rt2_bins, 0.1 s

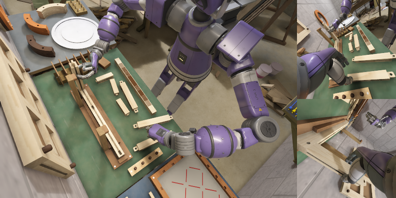R 482 -322 195, 98 -17 0, 17 98 0, 34, tips 13 23 124, 23 72 125, 5 72 125, -10 43 56. L 408 191 168, -3 1 -100, -7 100 1, 41, tips 15 -20 124, 23 -76 125, 6 -76 125, -10 -40 65. Base. Camera 689 253 927, -45 -26 -85, -70 70 15

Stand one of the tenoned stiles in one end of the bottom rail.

0 128 128 128 128 128 128 120 129 127 128 128 130 128 128 130 128 128 128 130 123 127 116 127 126 113 128 128 128 128 128 128 128 128 128 128 128 128 128 128 128 128
